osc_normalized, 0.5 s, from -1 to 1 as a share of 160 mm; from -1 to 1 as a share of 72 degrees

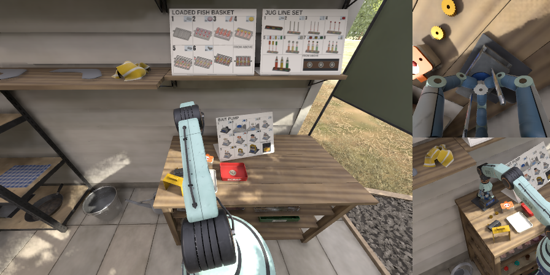R 70 -656 66, 0 1 -100, 28 -96 -1, 16, tips 0 -17 131, 14 7 131, -14 9 131. Base. Head -90 38. Camera -26 123 718, 0 -79 -61, -100 0 0

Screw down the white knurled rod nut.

[0.002, -0.002, 0.001, 0.002, 0.001, -0.150, 0.80, 0.000, -0.089, 0.054, 0.126, 0.065, 0.105, -0.120, 0.078, 0.104, 0.000, 0.000, 0.000, 0.000, 0.000]
